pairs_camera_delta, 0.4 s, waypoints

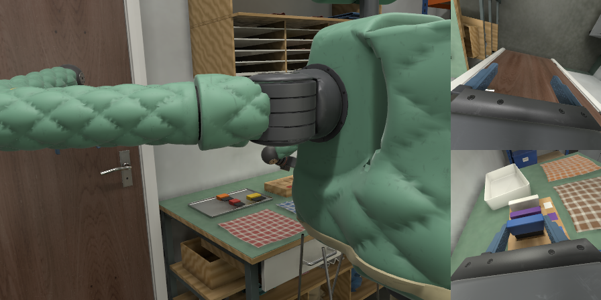R 366 78 1795, 76 27 59, 58 13 -81, 69. L -456 -9 1136, 6 98 19, -83 16 -54, 110. Base. Camera 1346, -6 -98 -19

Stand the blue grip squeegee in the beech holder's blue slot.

R: position x=+1 y=+6 z=+1 grip=-10 | L: position x=+0 y=+0 z=+0 rotation rx=+0.0 ry=+0.0 rz=+0.1 | base forward=+0 left=+0 turn_left=+0.0
